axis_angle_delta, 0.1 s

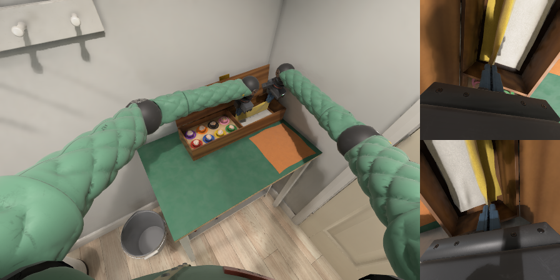R 1049 -315 96, 20 12 -97, 82 52 23, 2. L 932 -128 97, 20 12 -97, -83 -51 -23, 2. Base. Head 2 50. Camera 146 -2 812, 63 2 -77, 3 -100 0

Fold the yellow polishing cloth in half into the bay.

right position: -1.2 -0.8 -1.5; rotation: -0.46 0.89 0.00 2.9; gripper: 0.1
left position: -1.2 -0.7 -1.5; rotation: -0.58 0.82 0.00 2.7; gripper: 0.0
